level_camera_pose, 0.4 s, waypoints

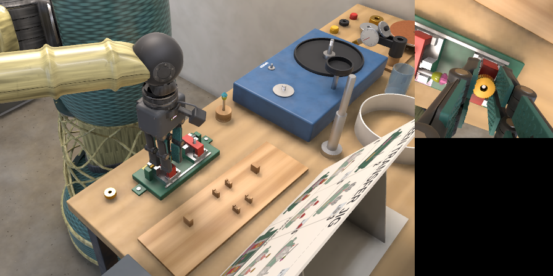R -80 623 610, 0 100 0, -58 0 -82, 21. Camera 697, 1 68 73, 100 -1 0
R480656402500600500442500418021

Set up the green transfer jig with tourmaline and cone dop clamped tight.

R480656402500600501400500490011
